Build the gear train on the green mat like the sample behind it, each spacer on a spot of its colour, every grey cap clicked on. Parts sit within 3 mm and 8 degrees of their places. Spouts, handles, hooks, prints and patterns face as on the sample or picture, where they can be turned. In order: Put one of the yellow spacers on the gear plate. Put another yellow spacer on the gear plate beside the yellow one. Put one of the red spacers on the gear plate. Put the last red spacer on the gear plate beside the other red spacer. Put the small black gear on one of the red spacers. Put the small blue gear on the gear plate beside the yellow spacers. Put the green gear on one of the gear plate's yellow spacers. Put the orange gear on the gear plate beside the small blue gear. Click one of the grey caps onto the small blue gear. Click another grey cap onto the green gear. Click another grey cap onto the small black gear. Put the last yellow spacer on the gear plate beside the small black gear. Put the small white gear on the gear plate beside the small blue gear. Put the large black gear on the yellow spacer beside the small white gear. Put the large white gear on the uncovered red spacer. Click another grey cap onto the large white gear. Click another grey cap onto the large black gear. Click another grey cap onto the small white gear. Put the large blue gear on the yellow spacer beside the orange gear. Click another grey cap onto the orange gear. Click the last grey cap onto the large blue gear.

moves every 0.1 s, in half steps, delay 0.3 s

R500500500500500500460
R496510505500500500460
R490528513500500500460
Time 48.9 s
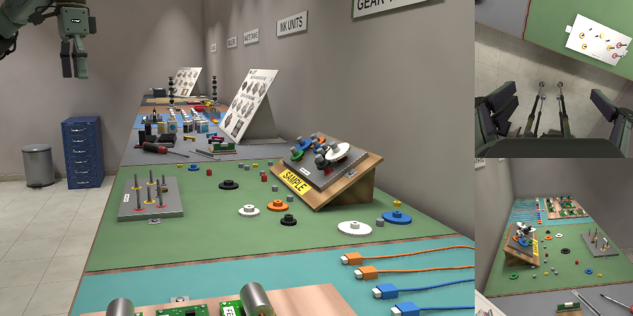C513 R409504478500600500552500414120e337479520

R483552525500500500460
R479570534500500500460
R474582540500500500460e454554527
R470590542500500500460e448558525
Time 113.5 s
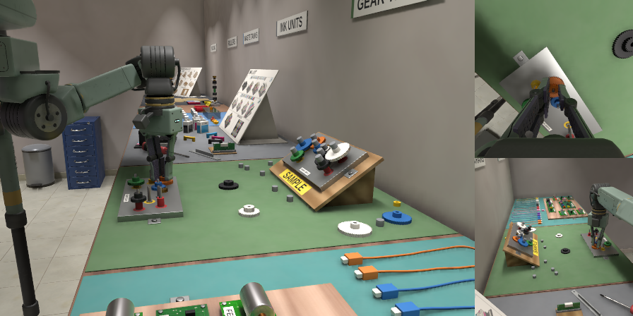C513 R457558467500600500592500461014e431501553

R500502500500500500508
hold
hold
hold
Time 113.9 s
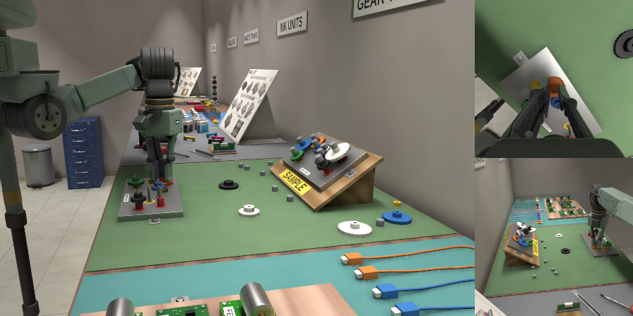C513 R457558467500600500592500461018e431501553

hold
R502476501
R508454506
R537452531
R569472558
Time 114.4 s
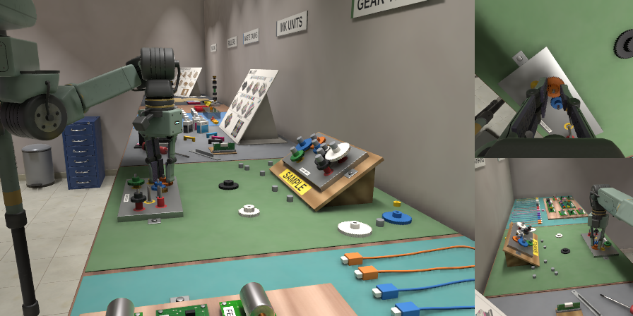C513 R457558467500600500592500461022e430501553

R587490574
R590500580500500500500
R590504577
R593504579
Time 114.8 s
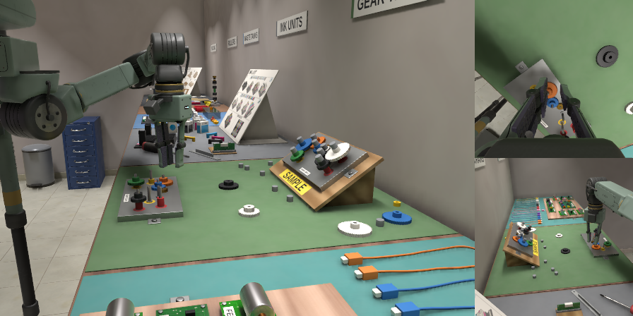C513 R467549475500600500592500461022e427501556

R593504579
R591506578
R591506578
R590504577
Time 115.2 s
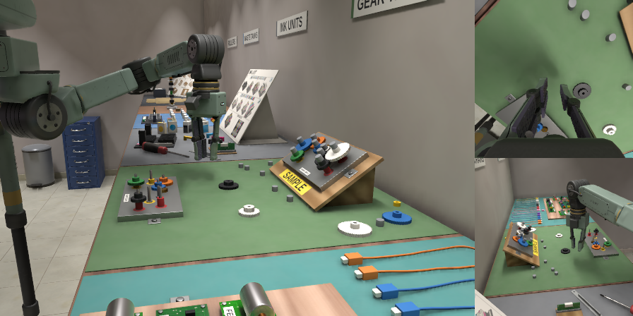C513 R486550491499600499592500461022e427505557

R591504578
R588506576
R586508572
R578514566
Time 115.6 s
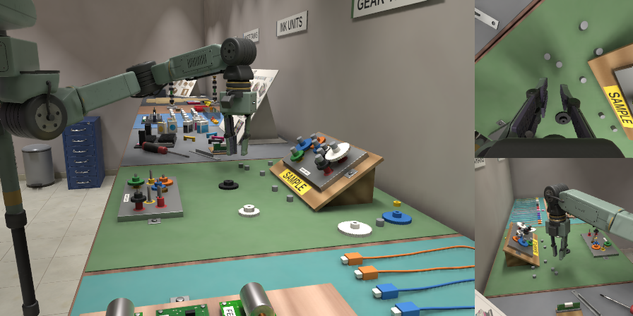C513 R507551509499600499592501461022e431507555

R556520546
R528524522
R511516506
hold
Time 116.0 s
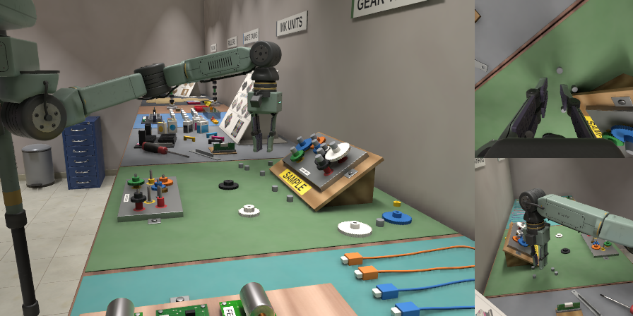C513 R522553521499600499592501461022e438509549

hold
R500500500
hold
hold
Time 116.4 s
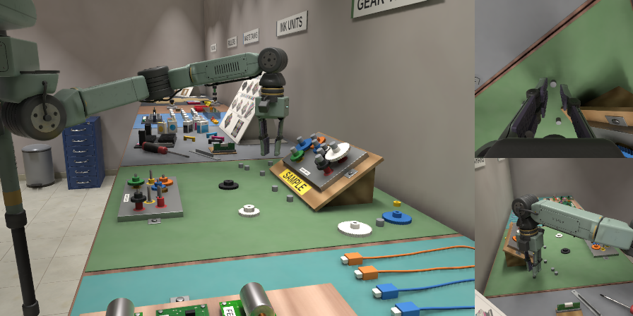C513 R524556523500600500592500461022e439510549

hold
R498518499
R498534499500500500496
R499536502
R499526502
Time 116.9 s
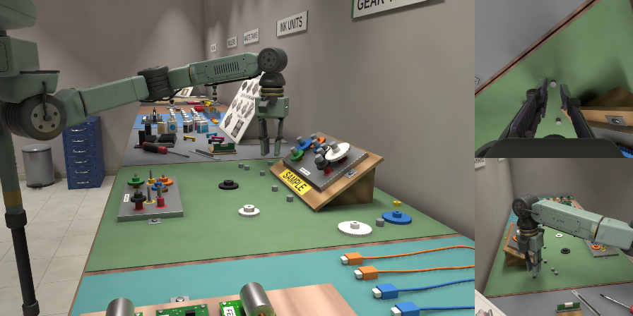C513 R524557523500600500592500461022e439511549

R500514500
hold
hold
R500498500500500500481
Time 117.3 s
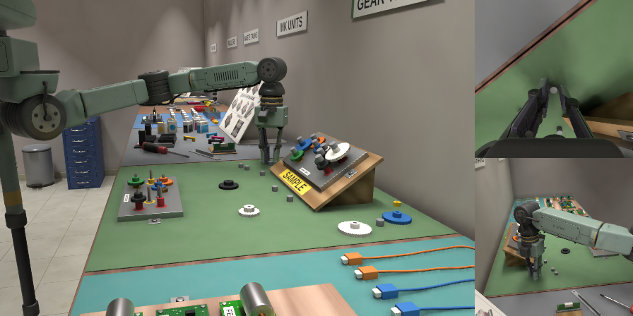C513 R524562523500600500592500461018e438513550

hold
hold
hold
hold
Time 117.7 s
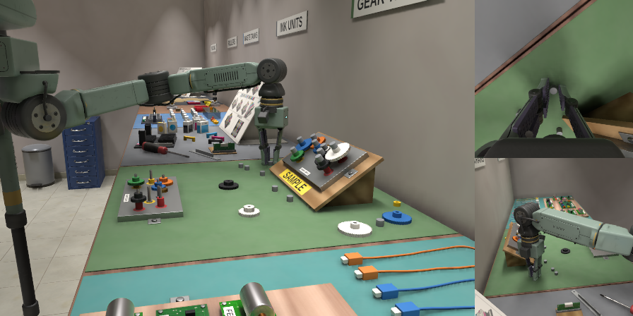C513 R524562523500600500592500461012e438513550

hold
hold
hold
R492482491
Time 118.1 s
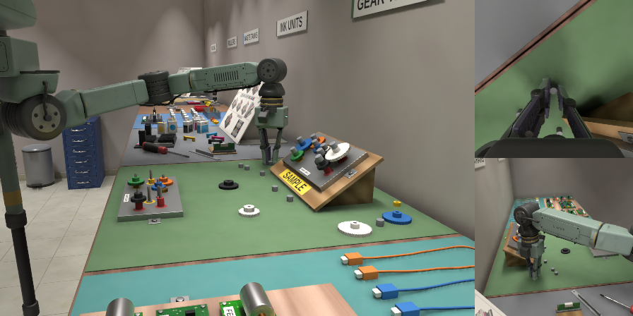C513 R524562523500600500592500461011e438513550

R480464480500496500500
R456458456500492500500
R433468436500488500500
R422478424499484502500
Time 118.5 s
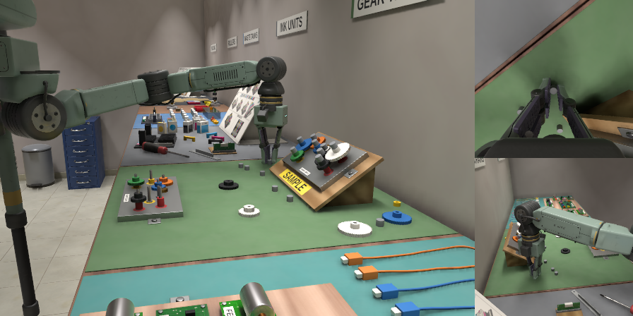C513 R522559521500600500592500462011e438511551

R417480421499484502500
R418482419499484502500
R417482421498484503500
R418482419498484503500
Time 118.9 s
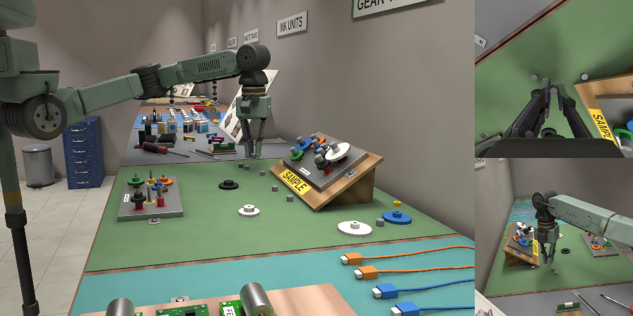C513 R507553506501600500596499471011e431507555

R418484419499484502500
R417482418499484502500
R418482419499486502500
R420482420499486502500
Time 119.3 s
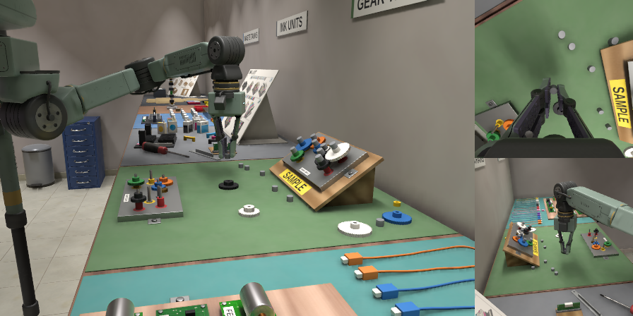C513 R487549488501600500599499484011e428503555

R418484419499484502500
R417482418499484502500
R418484419499484502500
R430496431498488503500e526486472
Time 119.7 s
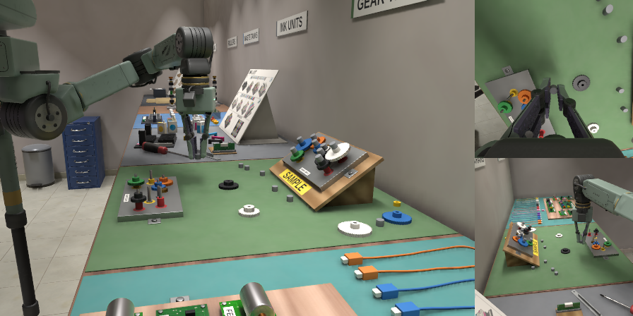C513 R472546474501600500600499493011e429496552

R446510446498492503500e537520481
R470518470e533530487
R490518487e516520495
R500510497500498500500
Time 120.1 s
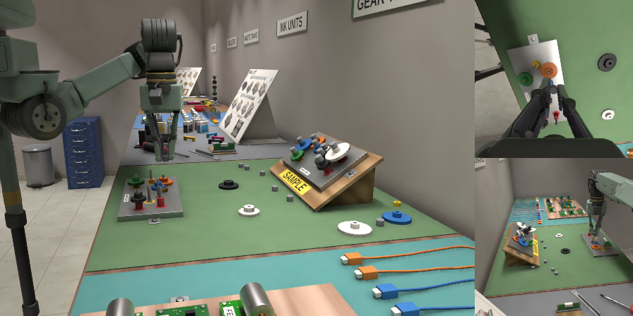C513 R457545460500600500600500502011e434493547

R500504500
hold
hold
hold
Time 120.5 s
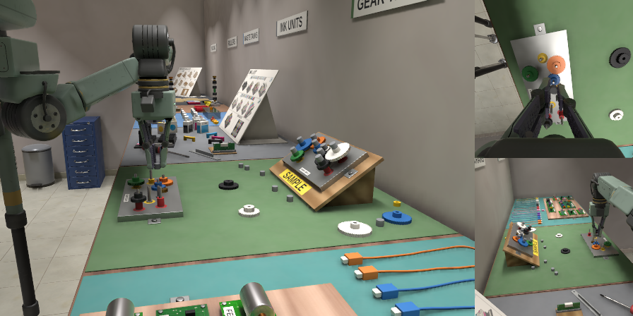C513 R456547458500600500600500503011e436495546

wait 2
R500514500
R500530500
R500536500
R500534500
R500536500
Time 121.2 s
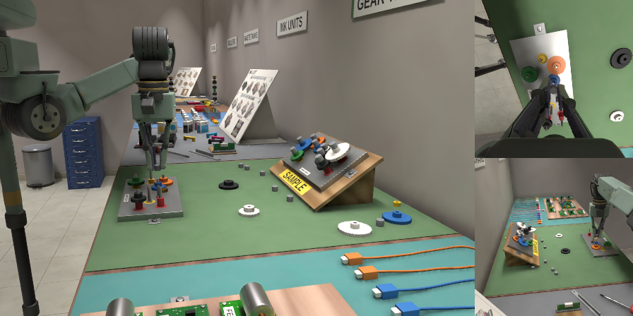C513 R456551458500600500600500503011e437496546

R500532500
R500526500
hold
R500510500
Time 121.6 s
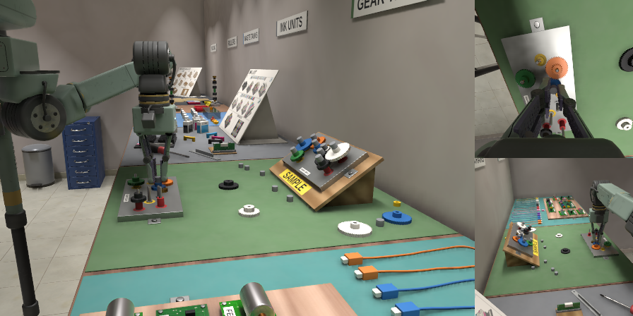C513 R456555458500600500600500503012e437498547

R500502500
R500500500
hold
hold
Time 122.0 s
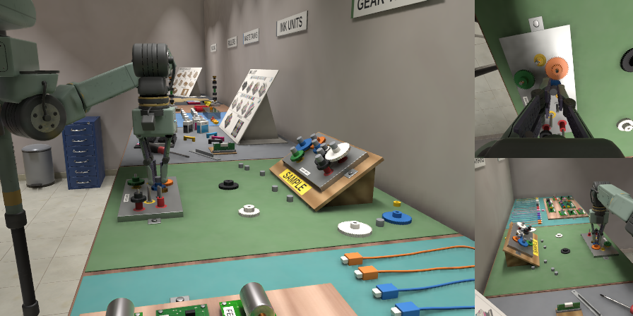C513 R456556458500600500600500503011e437499547

R500498500
hold
R500496500
hold
hold
R500496500500500500510
R500496500500500500508
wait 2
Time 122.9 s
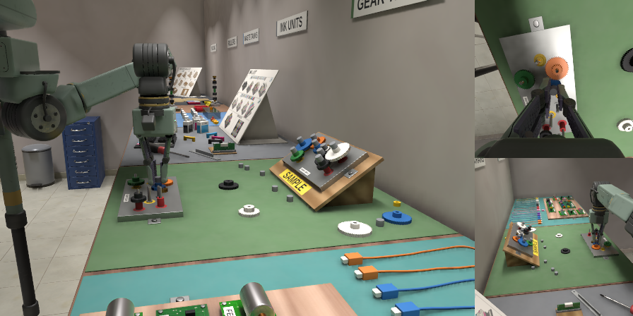C513 R456556458500600500600500503011e437499547

hold
hold
R504480505500500500505
R512460514500496500500
R538464539500486500500
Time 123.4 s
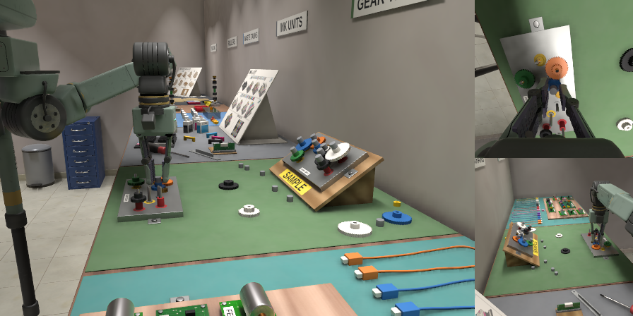C513 R456556458500600500600500503019e437498547

R563482566500478500500
R577496580499474502500
R578502583500472500500
R579504584500472500500
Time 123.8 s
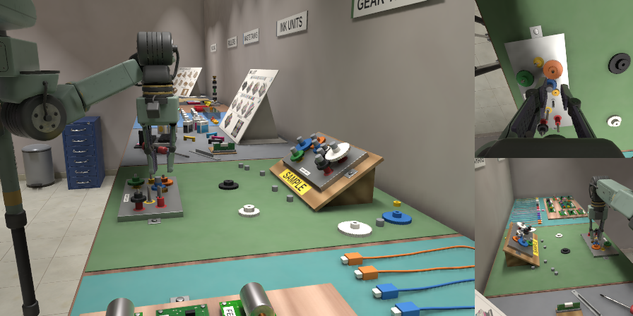C513 R461549464500600500600500510024e432498550

R581506585501472498500
R581506585501472498500
R579506581503472500500
R579504584503470500500
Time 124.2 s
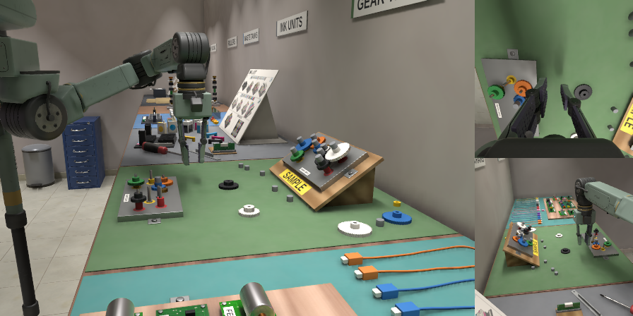C513 R478550481499600499596501529024e427501556

R580506582501470498500
R577510580501472498500
R567514570501478498500
R544520544501486498500
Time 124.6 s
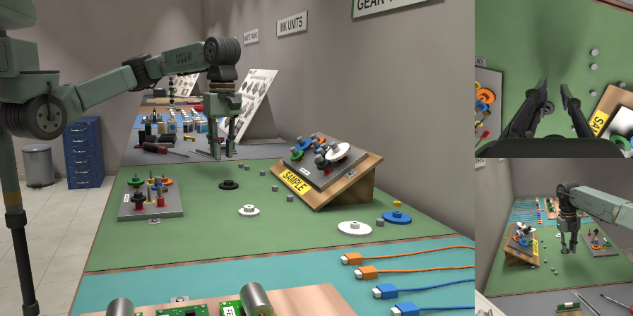C513 R497551500499600499586501551024e427502556

R521524519
R508516503
R502506501
R500500500
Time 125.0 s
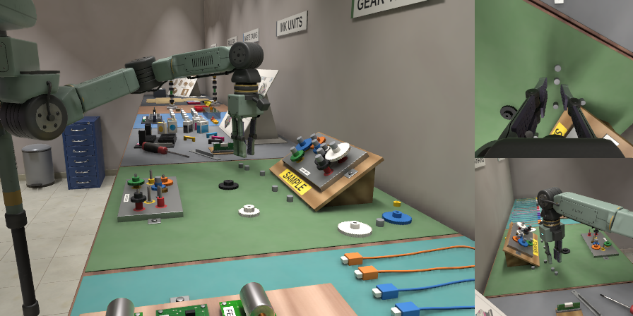C513 R506554510499600499580501560024e429504555

hold
hold
R500518500
R500534500500500500495
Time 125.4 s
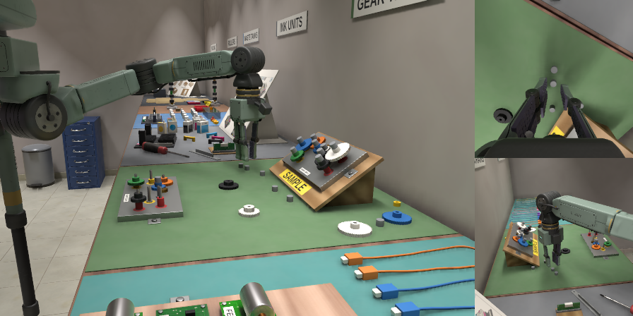C513 R507556511500600500580500560024e429505555

R499536502
R498526499
hold
R500504500
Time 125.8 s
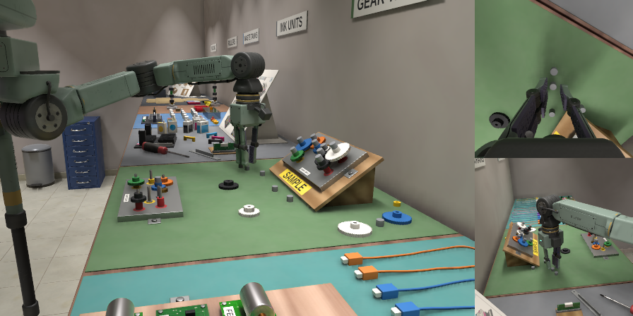C513 R507561511500600500580501560019e429507556

hold
R500500500500500500481
hold
hold
hold
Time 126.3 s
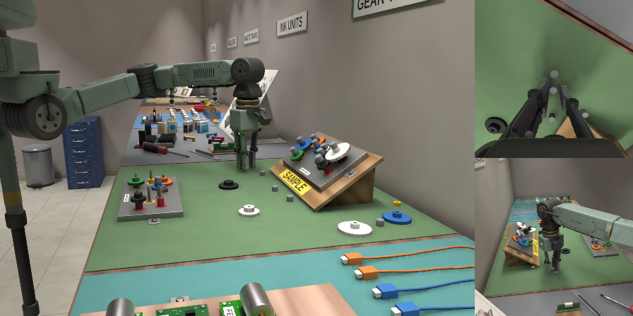C513 R507562511500600500580500560019e429508556

hold
hold
hold
hold
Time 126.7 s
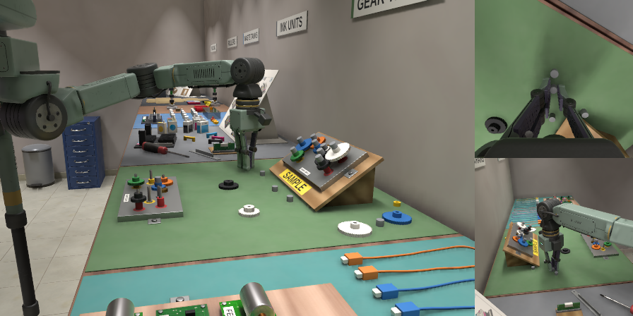C513 R507562510500600500580500560011e429508556

R492480494500502500500
R479462484500506500500
R453456463500514500500
R428464442500520500500
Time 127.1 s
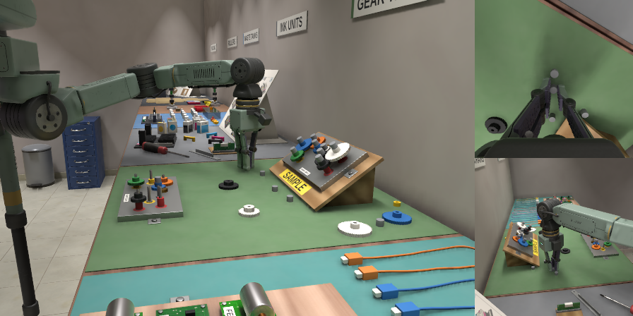C513 R507562510500600500580501560011e429507556

R415470434500524500500
R411474432499526502500
R411478432499526502500
R410478430499524502500e492490501
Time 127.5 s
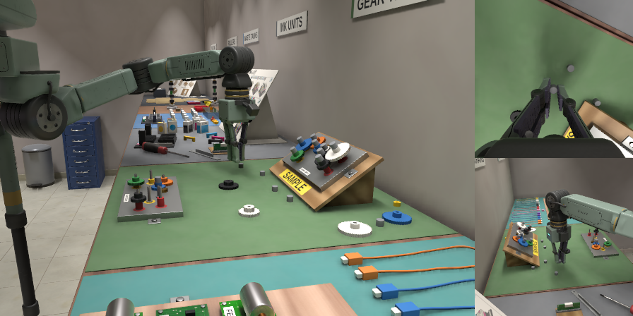C513 R493553500501600500588499548011e424502558

R410478430500524503500e500490497
R408478429500526503500
R411476429499526502500
R411476429499524502500
